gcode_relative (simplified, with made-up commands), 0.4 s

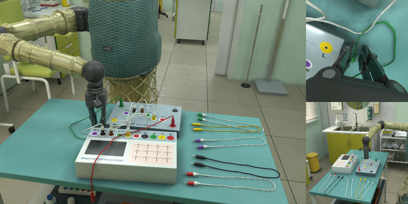R 621 125 30, 0 0 -100, 26 -97 0, 21. Camera 1505 591 664, -85 -22 -48, -26 97 2

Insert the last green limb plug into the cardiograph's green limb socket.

G91 G1 X-0.1 Y0.1 Z-12.0
